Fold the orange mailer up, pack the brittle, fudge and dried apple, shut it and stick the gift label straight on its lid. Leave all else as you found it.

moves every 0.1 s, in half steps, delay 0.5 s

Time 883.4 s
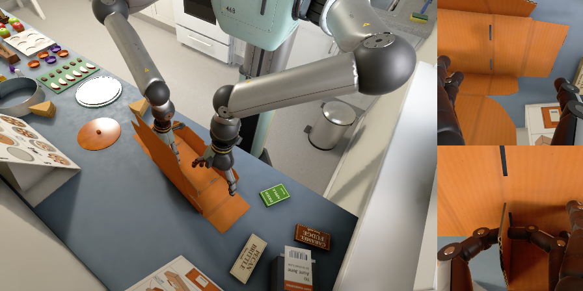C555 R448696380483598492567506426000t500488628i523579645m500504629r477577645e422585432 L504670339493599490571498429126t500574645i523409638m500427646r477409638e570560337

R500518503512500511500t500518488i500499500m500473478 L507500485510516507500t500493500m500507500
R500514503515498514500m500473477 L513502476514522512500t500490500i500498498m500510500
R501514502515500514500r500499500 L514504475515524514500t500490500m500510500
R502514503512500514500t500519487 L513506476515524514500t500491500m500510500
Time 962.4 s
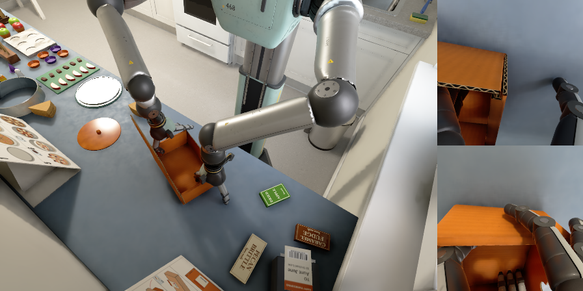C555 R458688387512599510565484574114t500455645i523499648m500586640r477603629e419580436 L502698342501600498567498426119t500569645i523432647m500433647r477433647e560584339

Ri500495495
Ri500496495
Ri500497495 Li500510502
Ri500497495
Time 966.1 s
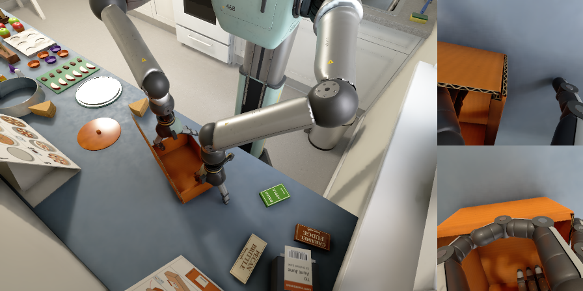C555 R461686385500599511588494547113t500456645i523478597m500586640r477603629e425579429 L501698343501600498567498425119t500569645i523433647m500433646r477432647e560584339

R492526503i500500504m500491505
R491530501i500501507m500488507
R490532502m500488507
R490530502i500503510m500487507
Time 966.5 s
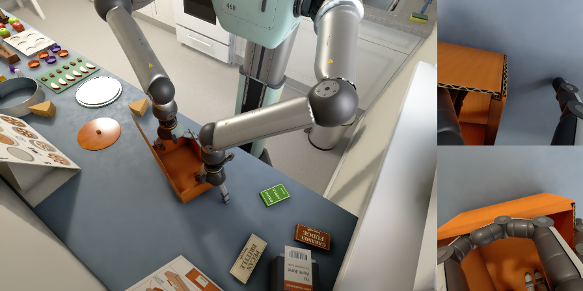C555 R461687384499599514591495542114t500456645i523478596m500588640r477603629e427579427 L502697343502600498567498426119t500569645i523433647m500433647r477433647e560584339

Ri500504512m500485508 Lr500507501
hold
hold
Lm500504501r500505501
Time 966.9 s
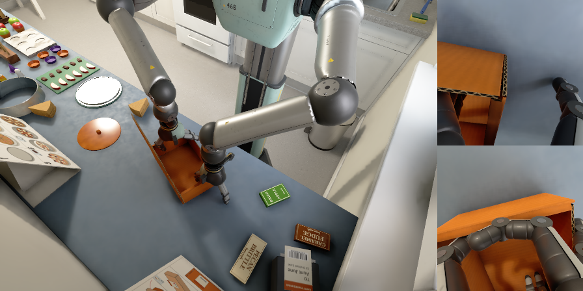C555 R462689384498599515591496541113t500456645i523477592m500587640r477603629e429580426 L502697343501600498567497426119t500569645i523432647m500433647r477433647e559584340

hold
R490524502 Li500512502
R492518503 Lr500504501
R496510505 Lr500503502
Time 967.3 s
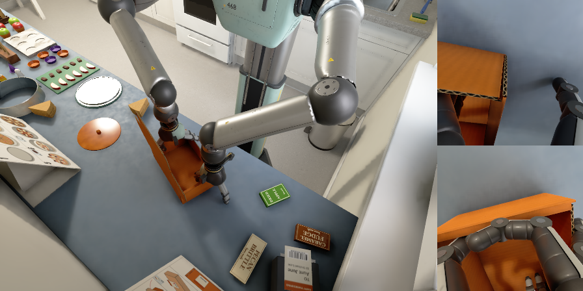C555 R462689384498599515591495541114t500456645i523477592m500588640r477603629e429581426 L502697343501600498567497426119t500569645i523432647m500433647r477434647e559584340

R499504506
R503500505496498501500i500502505m500497501 Li500511503r500503502
R508494504493494500500i500503506 Lr500503502
R511490502492490499500i500504506m500501498
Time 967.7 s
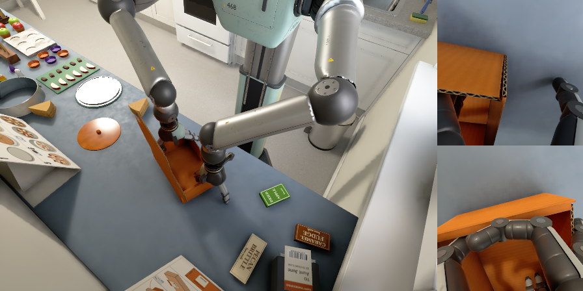C555 R462689384498599515591495541113t500456645i523477592m500587640r477603629e429581426 L502698343501600498567498426119t500569645i523433646m500433647r477435646e560584339

R516486501493490497500i500504506m500501499 Lr500502502
R512486499496492498500i500501501
Ri500499497m500501500
R500500500499500498500i500498496 Lr500501501
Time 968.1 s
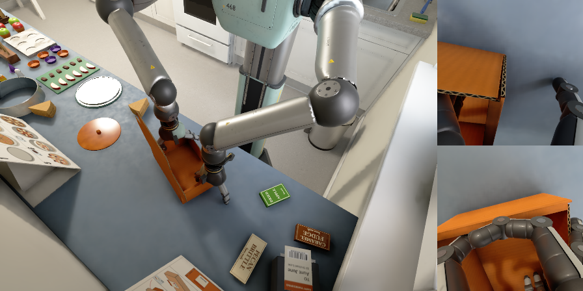C555 R463688385498599514590496543109t500456645i523477596m500583642r477603629e427580427 L502698343501600498567498426119t500569645i523433646m500432646r477434647e560584339

Ri500498497 Li500510503m500503501
hold
R497500500i500499499 L507518503r500501500
R494500495 L501512502
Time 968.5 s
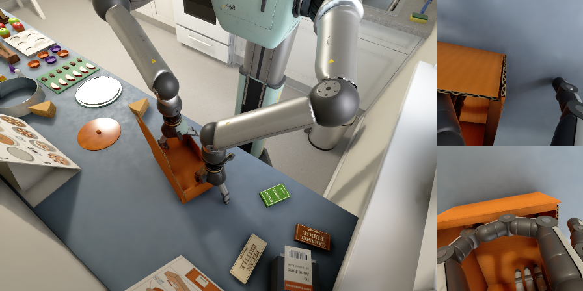C555 R465685385498600510587497549110t500457645i523481601m500584641r477603629e426578428 L502697343501600497567498426118t500569645i523433647m500433647r477434647e561584339

R490502493 L498510501m500502501
R488502494 L498510501
R488502494500496500500 L502510503491496491500i500508502r500499500
R488500489500490500500 L505512504493490493500r500498500
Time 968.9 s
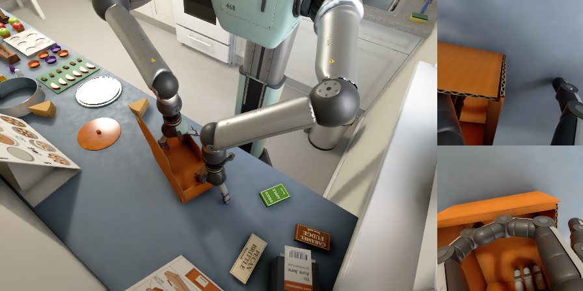C555 R465685385499600510588496548111t500457645i523479598m500585641r477603629e426578428 L502697342501600498567498426118t500569645i523433647m500433647r477434647e560584339

R487500485500486500500 L509512506493484493500i500507502m500499500
R486500483498484501500 L510512508493482493500r500498500
R482500481498482501500m500497502 L510512508494480492500i500505502
R482500481500482500500m500494504 L511512509495480493500
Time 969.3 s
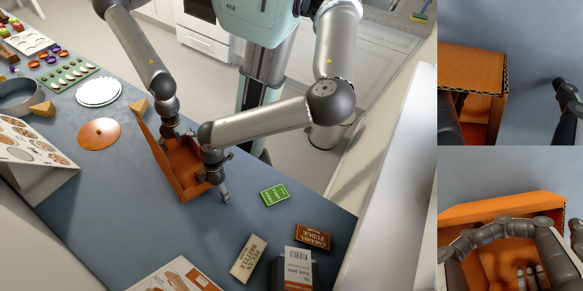C555 R463686383499600510587496549110t500457645i523478598m500585641r477603629e426578428 L501697343503600497566496425117t500569645i523435647m500435647r477435647e558584340

R482500478500482500500m500491506 L514512512494480495500i500504502
R483500475500480500500m500487507e516490488 L513512515495480493500i500504501r500501500
R483500475500480500500m500483508e518492485 L513512515495480493500m500500499
R484500477498482501500m500485508e517494486 L513512515495482493500
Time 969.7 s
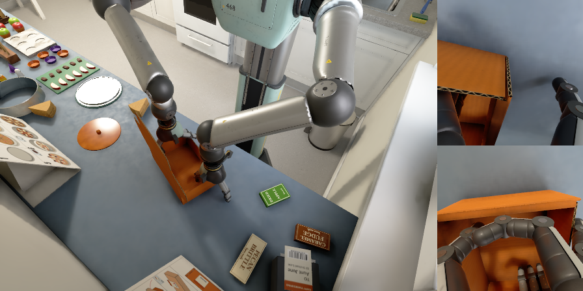C555 R460686380498600509581497558113t500457645i523478597m500587640r477603629e427577426 L502697344504600497574495433118t500569645i523435647m500433647r477433647e559585340

R490500483498486501500 L512512514497488492500i500505501r500501500
Lr500501500
hold
Lr500502500
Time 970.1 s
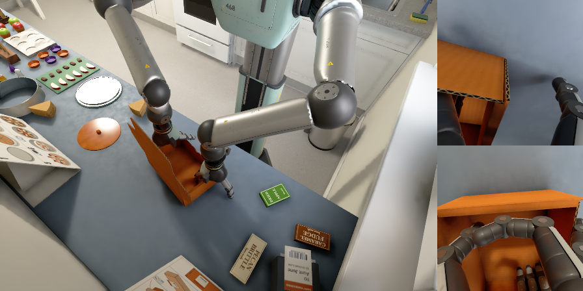C555 R456686375497600509572496569112t500457645i523478597m500587641r477603629e430575424 L503697345505600498584495446119t500569645i523434647m500433647r477432647e561586340

Lm500500501
R498488501 L504492502r500503501
R503468505 L495464493i500505502
R508452511m500493503 L482438485495506496500i500502501r500501500
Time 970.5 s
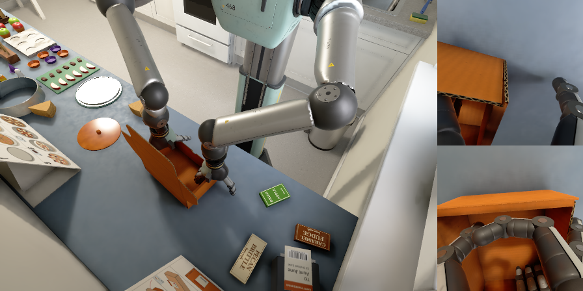C555 R455685373496600509566496575110t500457645i523478597m500584642r477603629e432574423 L504697346505600498588495453119t500569645i523433646m500433646r477431646e561586340

R509448516 L484428487496514498500i500497499r500499500
R499448533496500498500 L485428489498518497500i500496499
R477450558494502495500 L484426487499520498500i500496499e484446499
R463454573491502494500 L483430490500520500500
R458456576491500494500 L481430491499520498500e477420506
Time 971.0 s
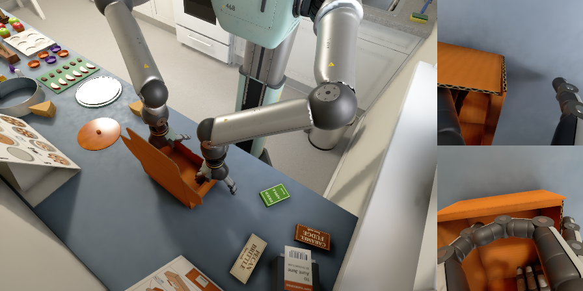C555 R455681373496600509566496575100t500457645i523478597m500575648r477603629e430571424 L503692345507600497587492452119t500569645i523437648m500433647r477434647e560583339

R470466558494500495500 L487448492500514497500e476428507
R487484526 L495474496e485466506
R501498504 L503498500
R505500497500500500500
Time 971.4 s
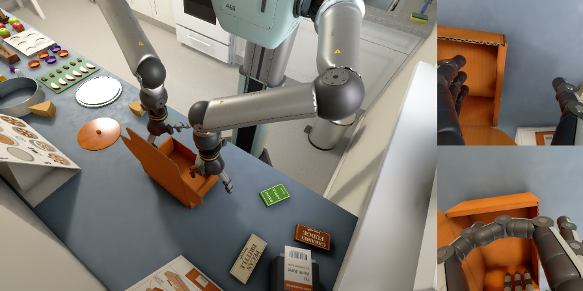C555 R453670381498600505567498575098t500457645i523478597m500573648r477603629e418563436 L500677341507600495580491441119t500569645i523434647m500433647r477432647e559572338

hold
hold
hold
R501498504
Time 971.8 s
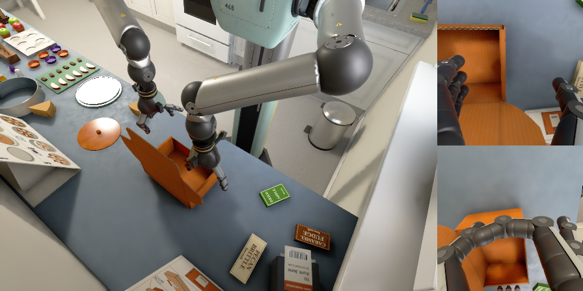C555 R447665391500600500567500575098t500457645i523478597m500573648r477603629e411561445 L497668341508600495575491434119t500569645i523433647m500433647r477432647e555562340

R502498506 L501498504
L502498503
R502498503
hold
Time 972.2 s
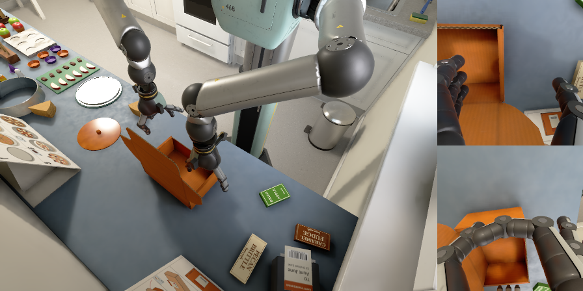C555 R448665390500600500567500575098t500457645i523478597m500573648r477603629e411561446 L497668340508600495575491435119t500569645i523433647m500433647r477432647e556562340

L502498503
hold
Rt500497501i500503509r500497502
Rt500487503i500518535m500500499r500489508
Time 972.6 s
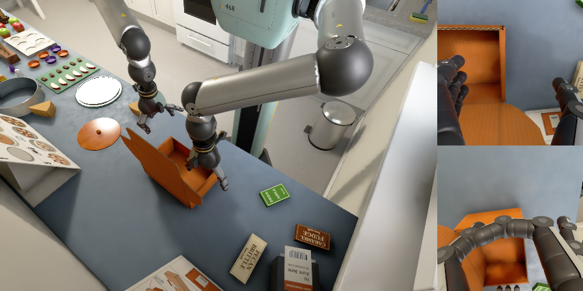C555 R448664391500600500567500575098t500457645i523478597m500573648r477603629e411561446 L497668340508600495575491435119t500569645i523433647m500433647r477432647e556562340

Rt500476502i500558551m500501499r500480514
Rt500473499i500585538r500477514
Rt500481498i500567517r500481510
Ri500541498m500501499r500489505
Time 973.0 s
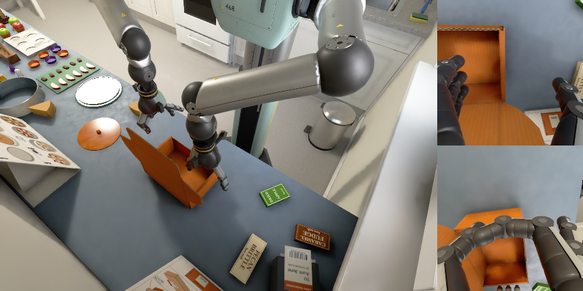C555 R448664391500600500567500575099t500456645i523479599m500573648r477602630e411561446 L497668340508600495575491435119t500569645i523433647m500433647r477432647e556562340

Rt500494499i500521495
Rt500496499
hold
R504500502t500499500
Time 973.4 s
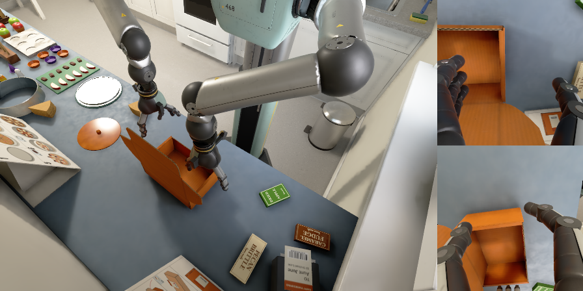C555 R448664391500600500567500575125t500430646i523553652m500573647r477578645e411561446 L497668340508600495575491435119t500569645i523433647m500433647r477432647e556562340

R523512498500498500500
R546528492500494500500
R552546490500492500500
R543556492500492500500e528532460
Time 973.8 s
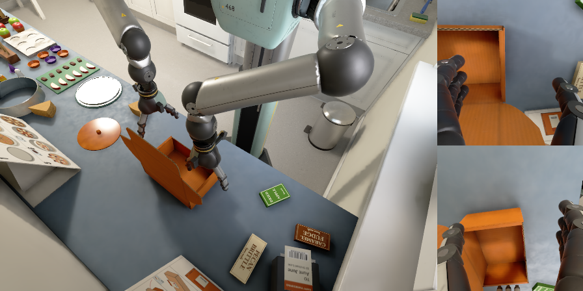C555 R448664391500600500567500575126t500425645i523573647m500574646r477574646e411561446 L497668340508600495575491435119t500569645i523433647m500433647r477432647e556562340

R525546497
R508528501498498501500
R501518504
R500514503
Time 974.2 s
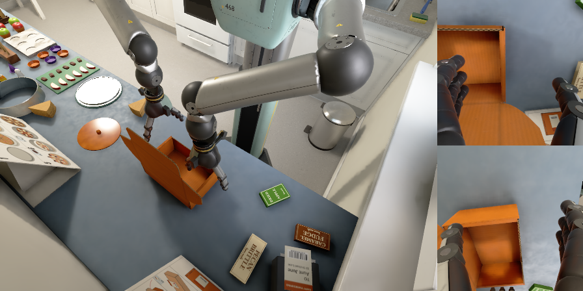C555 R455670389500600500564499577126t500424645i523573647m500574646r477574646e414565440 L497668341508600495575491435119t500569645i523433647m500433647r477432647e556562340

R500516503
R501520504
R500520503
Rt500503501
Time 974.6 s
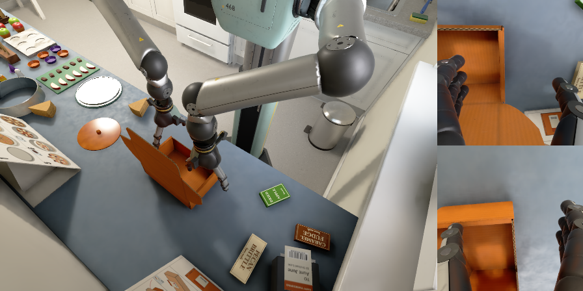C555 R458678388500600500562500578126t500424645i523573647m500574646r477574646e417569437 L498668340508600495575491435119t500569645i523433647m500433647r477432647e556562340

hold
Rt500504501
hold
R498516504t500504502
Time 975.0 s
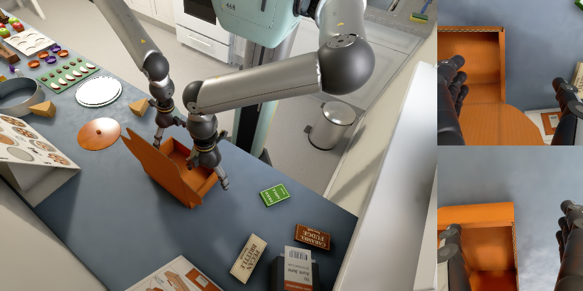C555 R459679388498600497562503578126t500422644i523573647m500574646r477574646e417570437 L498668341508600495575491435119t500569645i523433647m500433647r477432647e555562340

R498520504t500505502
R498522504t500505503
R498526504t500506503
hold
